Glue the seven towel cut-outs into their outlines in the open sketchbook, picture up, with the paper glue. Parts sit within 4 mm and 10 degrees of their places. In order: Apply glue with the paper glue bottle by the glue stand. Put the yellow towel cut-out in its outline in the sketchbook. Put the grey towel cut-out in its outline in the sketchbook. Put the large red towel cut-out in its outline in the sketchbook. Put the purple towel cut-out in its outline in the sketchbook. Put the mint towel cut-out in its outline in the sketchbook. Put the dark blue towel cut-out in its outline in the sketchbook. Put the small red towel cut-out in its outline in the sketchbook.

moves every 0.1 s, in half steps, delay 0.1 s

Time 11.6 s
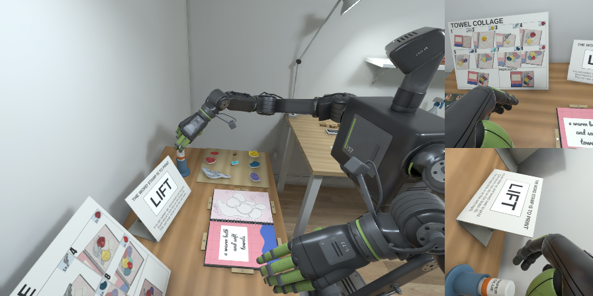C531 R468615440454585526451500413050t515514624i524579625m506579625r490540565l478539559e555592497 L536599316482588544593501537096t515512623i521394624m504394625r487393622l472396602e625598272

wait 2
R496514508
R490528516500500498500
R484540518
R482544516
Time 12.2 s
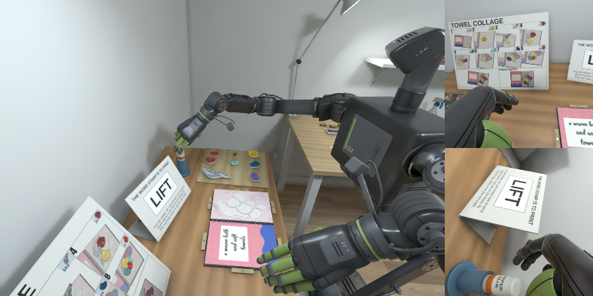C531 R465621443455585526451501413050t515514624i524579625m506579625r490540565l478539559e555594496 L536599316482588544593501537096t515512623i521394624m504394625r487393622l472396602e625598272

R486536512e500506498
R490524508e500504498
R496512506
hold
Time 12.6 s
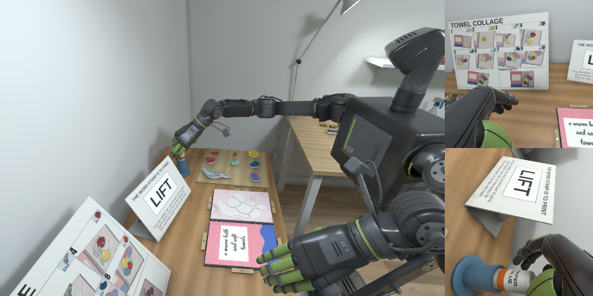C531 R463627444455585526451501413050t515514624i524579625m506579625r490540565l478539559e555595496 L536599316482588544593501537096t515512623i521394624m504394625r487393622l472396602e625598272

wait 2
Rt500506500i500495500m500495500 L502498502
hold
Ri500495500m500495500
Rt500504500i500495500m500495500
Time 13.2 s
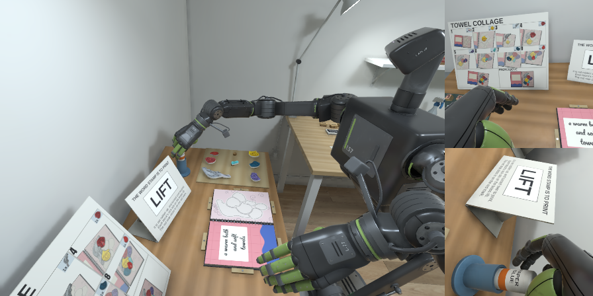C531 R463627444455585526451501413043t515518624i524575625m506576625r490540565l478539559e555595496 L536599316482588544593501537096t515512623i521394624m504394625r487393622l472396602e625598272

Rt500504500i500495500m500495500
Ri500495500m500495500
Rt500504500i500495500m500495500
Rt500504500i500495500m500495500
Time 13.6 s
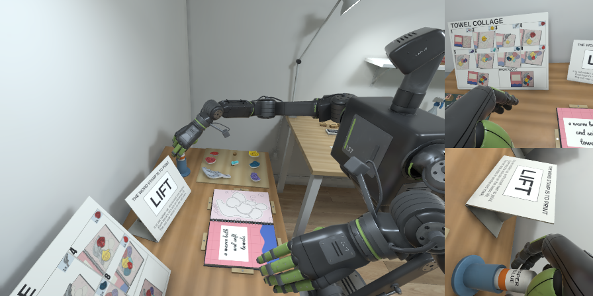C531 R463627444455585526451501413031t515523624i524569626m506569625r490540565l478539559e555595496 L536599316482588544593501537096t515512623i521394624m504394625r487393622l472396602e625598272

Rt500504500i500494500m500495500
Rt500505500i500499500m500495500
Rt500499500m500495500
Rt500504499i499496499m500499499
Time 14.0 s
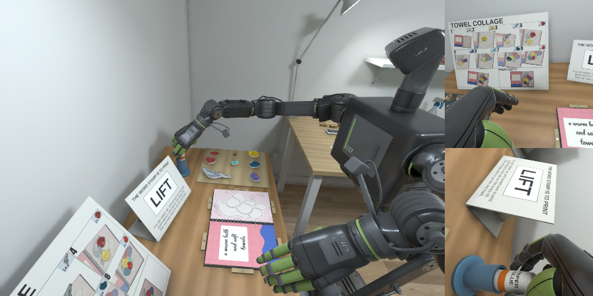C531 R463627444455585526451501413025t515525625i524566626m506565625r490540565l478539559e555595496 L536599316482588544593501537096t515512623i521394624m504394625r487393622l472396602e625598272

Rt501512497i499491498m500496498r500501499l501501499
Rt501517496i499490498m500495498r500500497l501501497
Ri499491498m500495498
Rm500494497r500500497
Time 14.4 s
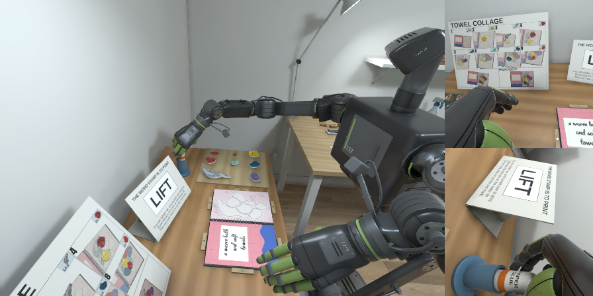C531 R463627444455585526451501413023t515526624i524566626m506564625r490540564l479540557e555595496 L536599316482588544593501537096t515512623i521394624m504394625r487393622l472396602e625598272

Ri499490497r500500497l500500498
Rl500500498
Rm500494498r500500497l500501498
hold
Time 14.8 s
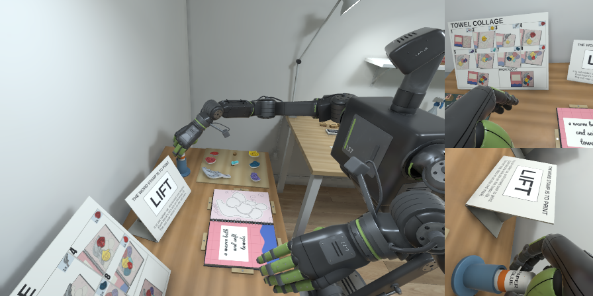C531 R463627444455585526451501413023t515526624i525565626m506563625r490540560l479540555e555596496 L536599316482588544593501537096t515512623i521394624m504394625r487393622l472396602e625598272

Rt501516496r500501497l500501498
R502498504
Rl500501498
Rt502517495i498490497r500501499l500501498
Rm499493497
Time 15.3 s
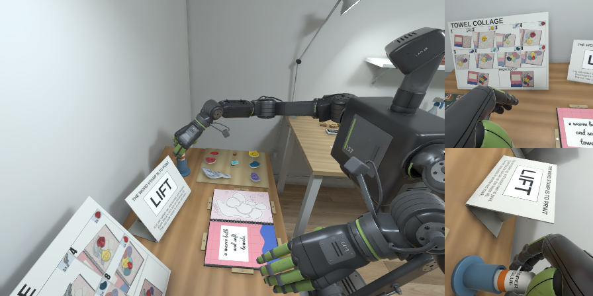C531 R463627445455585526451501413023t515526624i525565626m507564625r490541557l478541552e555596496 L536599316482588544593501537096t515512623i521394624m504394625r487393622l472396602e625598272

Rt502518495r500501499
R502496502i498489497r499501499
R502488502t502518495
R502476502r500502499
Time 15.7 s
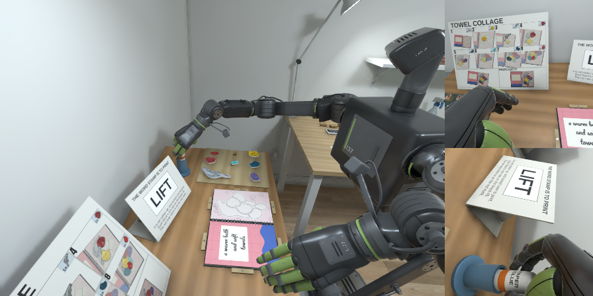C531 R463627445455585526451501413023t515527624i524565626m506564625r490542556l478542551e555595496 L536599316482588544593501537096t515512623i521394624m504394625r487393622l472396602e625598272

R502458502t502519494m500492497
R502444500i498488496
R506440496t502520494
R514450490500496500500
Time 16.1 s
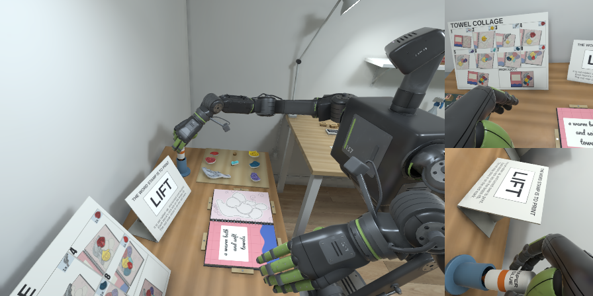C531 R463618445454585526451501413022t515527624i524565626m506563625r490543556l478542551e554591496 L536599316482588544593501537096t515512623i521394624m504394625r487393622l472396602e625598272

R536468472498492500500
R558486457498488500500
R577500441500482500500
R587508433500480500500
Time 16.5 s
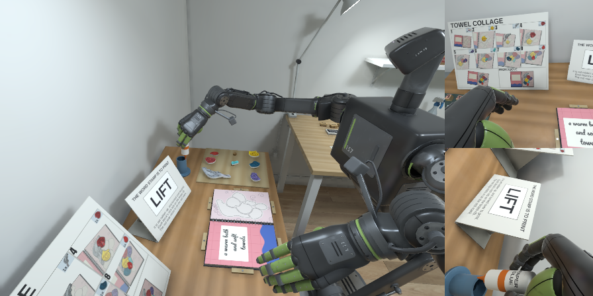C531 R470612439453585523456500410022t515527624i524565626m506563625r490544556l478542551e555591497 L536599316482588544593501537096t515512623i521394624m504394625r487393622l472396602e625598272

R593514429500478498500e506510506
R593514429500478498500e504506504
R593512427500478498500
R593508427500480498500
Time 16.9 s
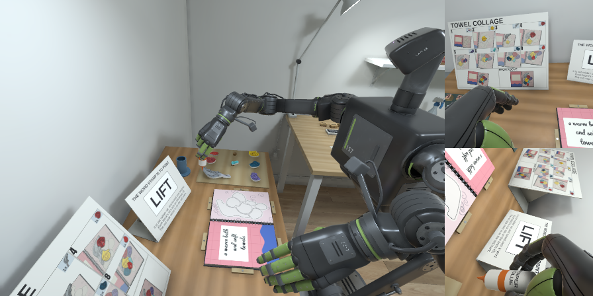C531 R492615421450585515473501404022t515527624i524565626m506563625r490544556l478542551e557593499 L536599316482588544593501537096t515512623i521394624m504394625r487393622l472396602e625599272

R591506429500480500500
R591506429500478500500
R587510431500478498500
R583516437498480498500
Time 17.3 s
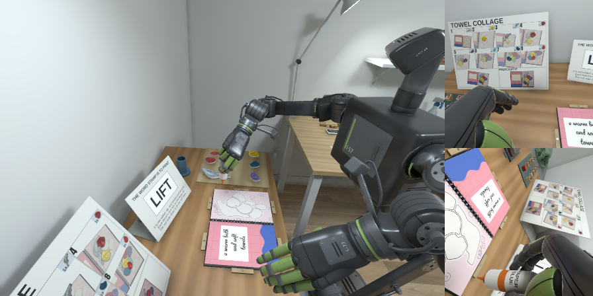C531 R512617405448585507489501401022t515527624i524565626m506563625r490544556l478542551e555596494 L536599316482588544593501537096t515512623i521394624m504394625r487393622l472396602e625599272

R573524447498484500500
R558530457500486500500
R536526472
R518516490500496500500
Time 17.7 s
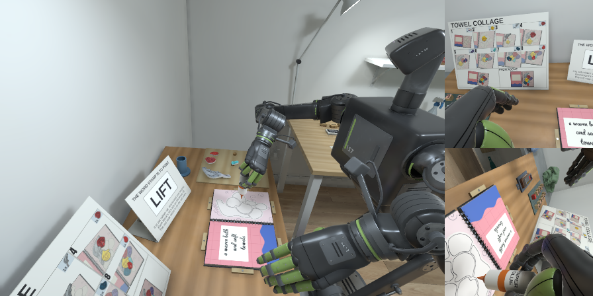C531 R526623393448585501500501400022t515527624i524565626m506563625r490544556l478542551e553601489 L536599316482588544593501537096t515512623i521394624m504394625r487393622l472396602e625599272

R506506498
hold
hold
hold
